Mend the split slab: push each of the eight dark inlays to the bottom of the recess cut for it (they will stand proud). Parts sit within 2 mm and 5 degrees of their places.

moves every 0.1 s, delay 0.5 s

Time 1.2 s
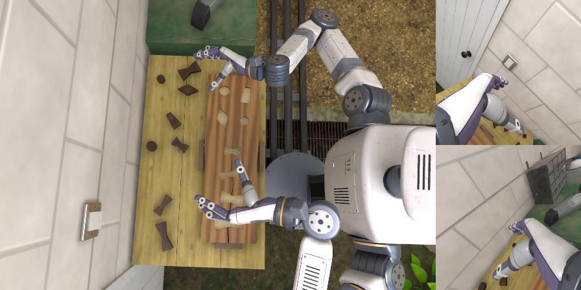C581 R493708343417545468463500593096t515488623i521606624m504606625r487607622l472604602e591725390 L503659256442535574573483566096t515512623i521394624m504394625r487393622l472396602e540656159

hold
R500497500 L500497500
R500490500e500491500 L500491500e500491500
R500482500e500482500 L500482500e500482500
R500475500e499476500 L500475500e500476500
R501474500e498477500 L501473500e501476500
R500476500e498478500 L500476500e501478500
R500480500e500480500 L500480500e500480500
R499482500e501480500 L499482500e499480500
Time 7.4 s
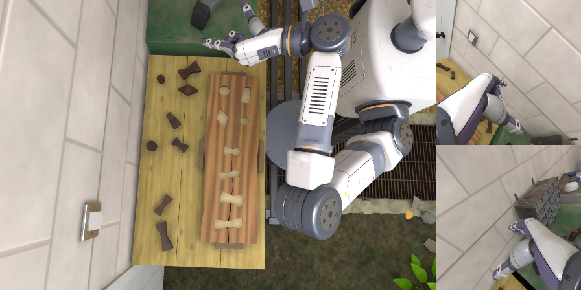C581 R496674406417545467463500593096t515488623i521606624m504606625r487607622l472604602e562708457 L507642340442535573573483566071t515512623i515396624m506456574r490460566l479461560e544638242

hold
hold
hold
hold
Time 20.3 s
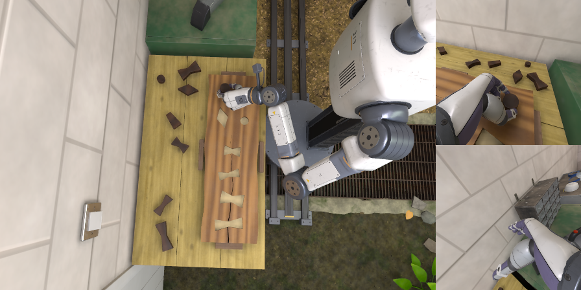C581 R495674406417545467463500593096t515488623i521606624m504606625r487607622l472604602e562708457 L511763350469575558588500547020t515478624i515430625m506455562r490457556l478458551e575753259

L501508499
L501511499
L501514498
L501518498
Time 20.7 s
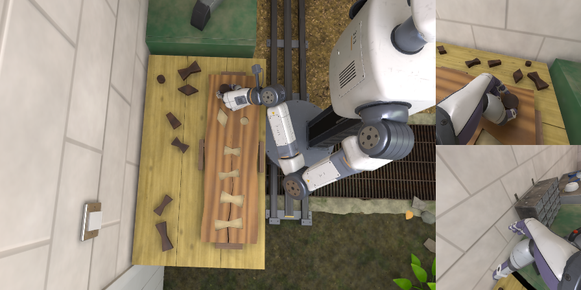C581 R495674406417545467463500593096t515488623i521606624m504606625r487607622l472604602e562708457 L510764350469576558588500547020t515478624i515430625m506455562r490457556l478458551e576753259

hold
L500518499498500498500
hold
hold
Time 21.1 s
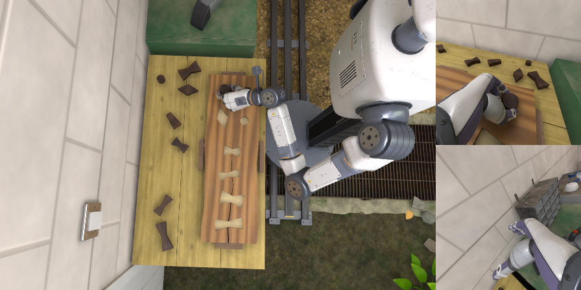C581 R496673405417545467463499593096t515488623i521606624m504606625r487607622l472604602e562708457 L511766349469575559588500547020t516478624i515430625m506455562r490457556l478458551e577753258

L500509500499500498500t501470491i503529490e498500499
L499502500500500499500t500490498i501510498e497499498
L499500500t500501500i500499500
L500498500t500503500i500497500
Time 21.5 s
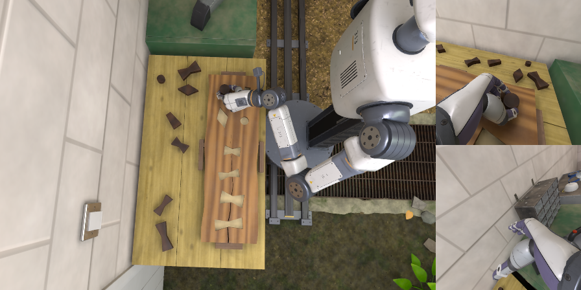C581 R496673405417545467463499593096t515488623i521606624m504606625r487607622l472604602e562708457 L511766349468574560589501546020t518478624i516430625m506455562r490457556l478458551e578753257

L501491500501500498500t500504500i500495500
L502483501502500496500t499508500i500491500m500501505r500502504l500502504
L507483504502500495500t498506500i499493500m500501506r500501503l500501503
L513489508502500495500t498502500i499497500m500499507r500502507l501502506
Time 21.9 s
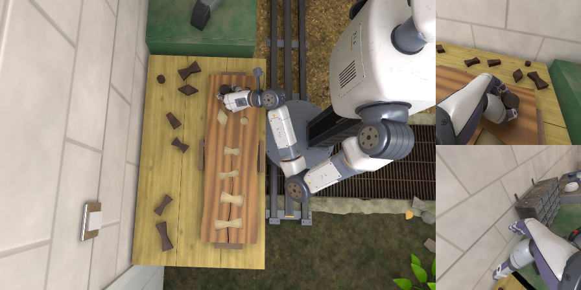C581 R496674406417545467463499593096t515488623i521606624m504606625r487607622l472604602e562708457 L511766349468574560589501546021t518478624i517430625m506455562r490457556l478458551e577753256

L517496509502500496500m500500506r500500504l501500503
L516499508502500497500m500500505r500500504l500500503e504503506
L510503504501500498500m500501504r500500502l500500502
L503506501r500500502
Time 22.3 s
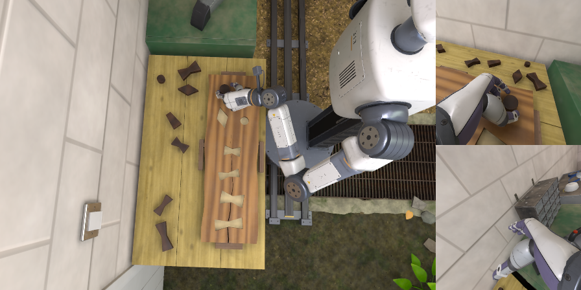C581 R496674406417545467463499593096t515488623i521606624m504606625r487607622l472604602e561708457 L512761349471574561589497546031t517485624i516422625m506456565r490458558l478459553e576753257

L501510499
L500513498r500501501l500500501
L501518498i498499500r500501501
L501521498r500501501
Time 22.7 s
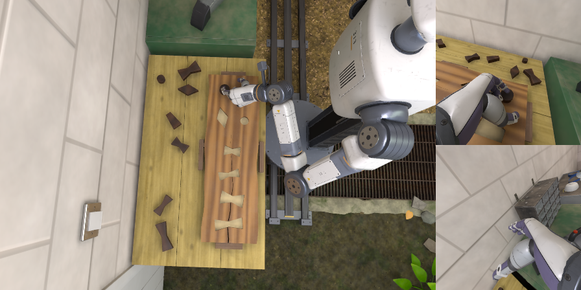C581 R496674406417545467463500593096t515488623i521606624m504606625r487607622l472604602e561708457 L518760353475573563588491546033t516486624i516421625m506456573r490459563l478460557e577754261

L502524498i497498500
L502526498l501501501
Li495496501e503501497
L501523500i493496501
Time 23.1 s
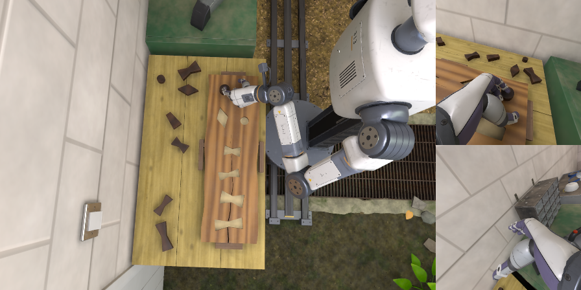C581 R496673405417545467463499593096t515488623i521606624m504606625r487607622l472604602e562708457 L518762353474573564589492546032t516486624i518422625m506456574r490459565l478460559e578754260

Li491496501
Li491495501
Li490495501
L498513501499500494500t499505500i488488500
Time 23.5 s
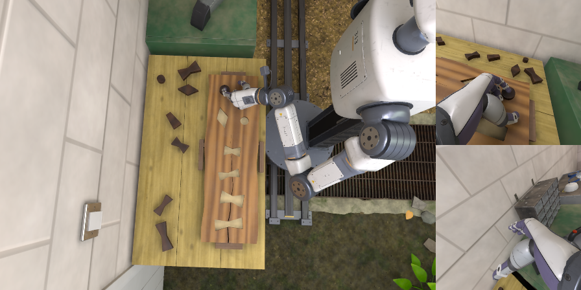C581 R496673405417545467463499593096t515488623i521606624m504606625r487607622l472604602e562708457 L518764352471571564589495546031t516486624i521423625m506456574r490460566l479461560e581754258

L495495500499499497500i488487499
L483486500498495499500i488487499e487499514
L468487501497489499500i491489498e479498526
L459493503497485498500i500501499e476497535
L456500504496484497500i502506500e477496538
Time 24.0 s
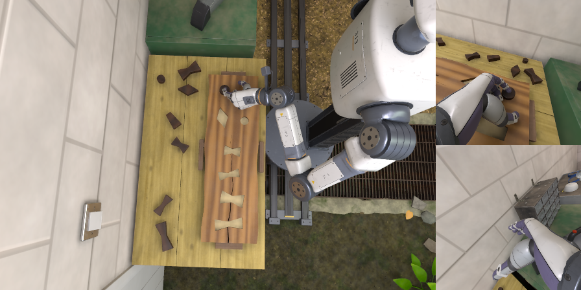C581 R497673405417545467463499593096t515488623i521606624m504606625r487607622l472604602e562708457 L518764352470571564589496546031t516486624i520423626m506456574r490460566l479461560e581754257

L455504504495483497500i503506500e478493538
L453505504495483498500e477491539
L454506503495483498500e477488537
L456507503496484497500
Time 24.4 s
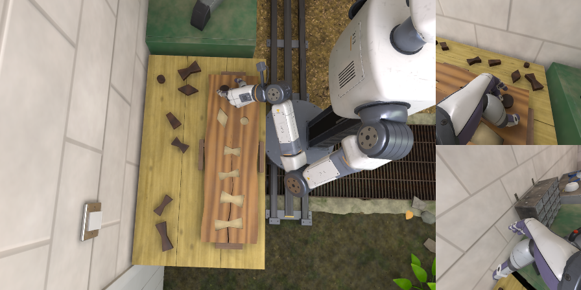C581 R495674405417545467463500593096t515488623i521606624m504606625r487607622l472604602e561708457 L512760352466572560585497552043t515491624i512409626m506456574r490460566l479461560e576754263

L463509503496487498500
L471512502497490498500e484488522
L481514501498493499500e486489510
L490513500e490493501
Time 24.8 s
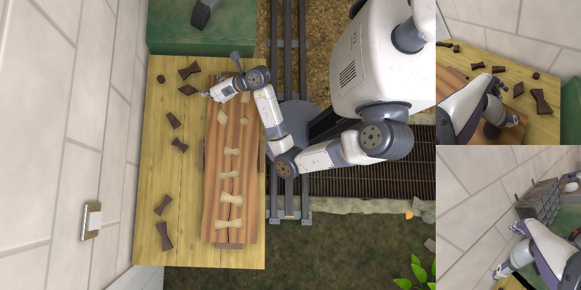C581 R496673406417545468463499593096t515488623i521606624m504606625r487607622l472604602e561707457 L495761353457577548573497569040t515491624i514415625m506456574r490460566l479461560e566752278

L497510500e496497497
L500505499
L501501500
hold
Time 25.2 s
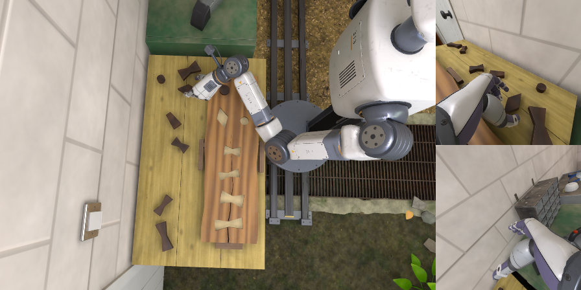C581 R496674406417545468463500593096t515488623i521606624m504606625r487607622l472604602e561708457 L477765353452581533556500583040t515491624i515416625m506456574r490460566l479461560e559747291

hold
L501506500t500496500i500505500
L502511500501500501500
L501512500t500496500i500505500
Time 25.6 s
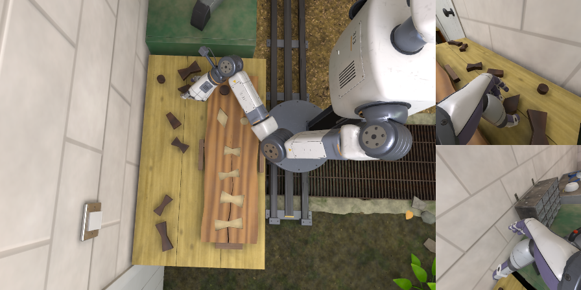C581 R495674405417545467463499593096t515488623i521606624m504606625r487607622l472604602e561708457 L474769353451581531554500584040t515491624i515416625m506456574r490460566l479461560e556745291

L500509500t500497500i500505500
Lt500497500i500505500
Lt500496500i500505500
L500500500t500496500i500505500
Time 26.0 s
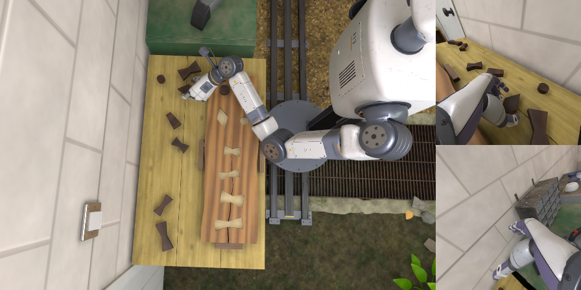C581 R495674406417545467463500593096t515488623i521606624m504606625r487607622l472604602e561708457 L475770353451581531554500584037t515489624i515418625m506456574r490460566l479461560e556745291

Lt500496500i500505500
Lt500496500i500505500
Lt500496500i500505500
Lt501500500i500501500
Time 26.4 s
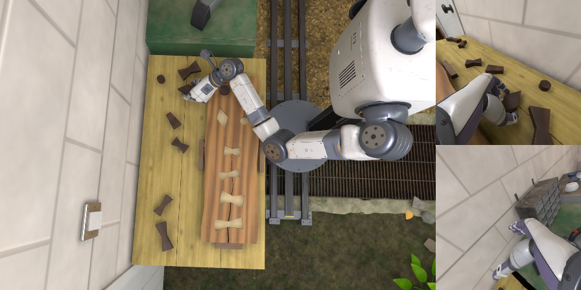C581 R495674406417545467463500593096t515488623i521606624m504606625r487607622l472604602e561708457 L475773353450581532554500584030t514485624i515424625m506456574r490460566l479461560e558746291

Lt501486497i502514496m500500499r500500499l500499499
Lt502471492i504528490m500500497r500500497l500500497
L500495500500502500500t504461486i506536484l501500497
L501486499500504500500m500500497r500500497l501500497
L502478496500508500500t504461485i507536484m500500497r500500497l501499497
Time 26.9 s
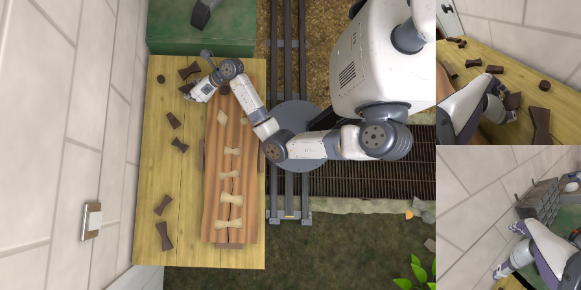C581 R495674406417545467463500593096t515488623i521606624m504606625r487607622l472604602e561708457 L475773353450581532554500584023t515481624i515429626m506457574r490460566l479461560e558746291

L504476493500514500500i506537484m500500497r500500497e495497473
L508478490500519500500m500500497r500500497l500500498e496497463
L511481487500520500500m500500497r500500497l500500498
L514485484500520500500
L515489482500520500500t504463486i506538483m500500497r500499498l500499498
